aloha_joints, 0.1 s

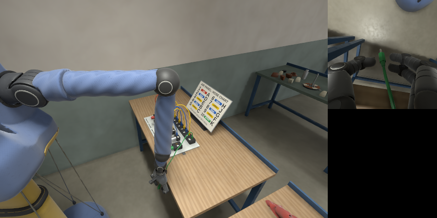R joints 10 96 -102 104 5 -6 52, 54 -755 770, 4 4 -100, 81 58 6, 30, tips 0 -27 158, 15 26 160, -15 26 161. Torso joints 927. Base. Camera -568 -799 1847, 82 0 -57, -1 -100 -2
[0.167, 1.682, -1.787, 1.824, 0.089, -0.107, 0.915, 0.20, 0.000, -0.027, 0.158, 0.015, 0.026, 0.160, -0.015, 0.026, 0.161, 0.927, 0.000, 0.000, 0.000]

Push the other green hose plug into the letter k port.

[0.167, 1.682, -1.787, 1.824, 0.090, -0.108, 0.915, 0.12, 0.000, -0.021, 0.158, 0.015, 0.021, 0.160, -0.015, 0.020, 0.160, 0.927, 0.000, 0.000, 0.000]
